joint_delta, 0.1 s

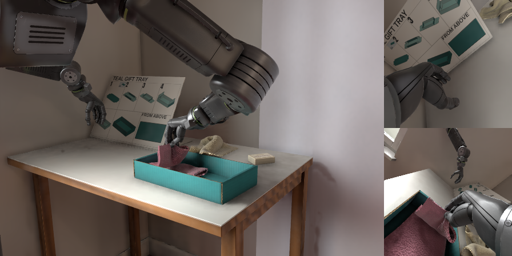R joints 36 45 -64 92 108 -39 -70, 454 -80 829, 6 35 -93, 16 92 36, 0, tips 13 43 100, 18 50 106, 3 48 105, -11 42 102, -23 43 92. L joints 49 63 -72 98 45 -50 47, 526 322 852, -9 0 -100, -100 0 9, 44, tips 13 -11 104, 17 -68 105, 3 -68 105, -11 -68 103, -24 -69 91. Torso joints 769. Base. Camera -332 -656 1082, 82 53 -20, 54 -84 -1

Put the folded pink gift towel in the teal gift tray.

R434506557470580491384500t506530476i498472485m501487493r500500500l500500500 L500500500500500500500501t500500500i500499500m500500500r500500500l500500500 B500500500
